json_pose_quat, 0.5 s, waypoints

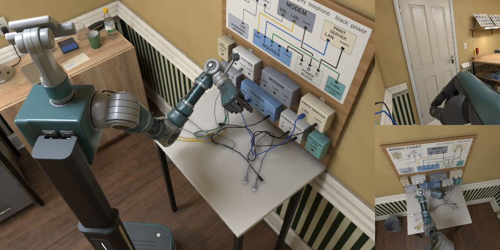R 257 -573 291, -38 -74 -56, -91 17 38, 0, tips 15 39 125, 17 50 125, 6 44 71, -10 40 63, -21 39 56. Base. Camera -626 -485 1248, 64 11 -76, 8 -99 -8
{"arm": {"position": [0.257, -0.573, 0.291], "rotation": [0.448, 0.627, -0.621, 0.143], "gripper": 0.000, "thumb": [0.015, 0.039, 0.125], "index": [0.017, 0.050, 0.125], "middle": [0.006, 0.044, 0.071], "ring": [-0.010, 0.040, 0.063], "little": [-0.021, 0.039, 0.056]}, "base": [0.000, 0.000, 0.000]}

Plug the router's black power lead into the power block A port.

{"arm": {"position": [0.192, -0.598, 0.250], "rotation": [0.378, 0.520, -0.754, 0.138], "gripper": 0.001, "thumb": [0.015, 0.044, 0.123], "index": [0.017, 0.048, 0.124], "middle": [0.006, 0.044, 0.069], "ring": [-0.010, 0.040, 0.062], "little": [-0.021, 0.039, 0.055]}}
